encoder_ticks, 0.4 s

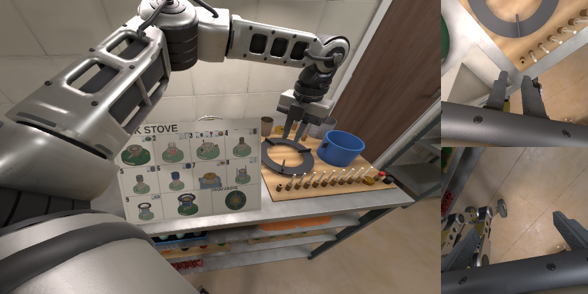R joints 138 103 -116 134 -82 113 -145, 250 -379 214, 0 0 -100, 0 -100 0, 110. L joints 113 14 -112 74 -64 82 41, 510 59 219, 1 0 -100, -22 -98 0, 22. Torso joints 459. Base. Head 33 41. Camera 111 46 480, 63 41 -66, 54 -84 0
3623,3223,733,3577,1121,3330,402,110,3333,2212,774,2888,1315,2976,2511,22,459,0,0,2048,2423,2515

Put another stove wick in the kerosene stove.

3623,3223,732,3577,1120,3329,401,110,3246,2125,750,2864,1275,2896,2572,22,459,0,0,2048,2423,2515
